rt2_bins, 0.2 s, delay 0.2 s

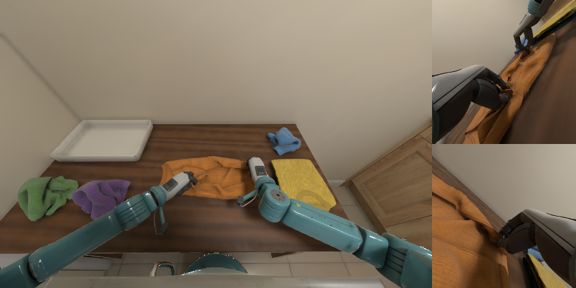R 475 -143 828, 50 1 -87, 87 0 50, 0, tips 17 44 122, 22 57 125, 4 53 124. L 404 98 820, 37 -28 -88, -69 55 -47, 0, tips 16 -46 121, 24 -57 125, 4 -54 123. Base. Head 0 49. Camera 149 0 1353, 66 0 -75, 0 -100 0

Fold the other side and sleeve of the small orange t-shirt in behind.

0 129 128 129 128 130 128 255 128 128 128 128 128 128 128 128 128 129 128 130 128 128 128 255 128 128 128 128 128 128 128 129 128 128 128 128 128 128
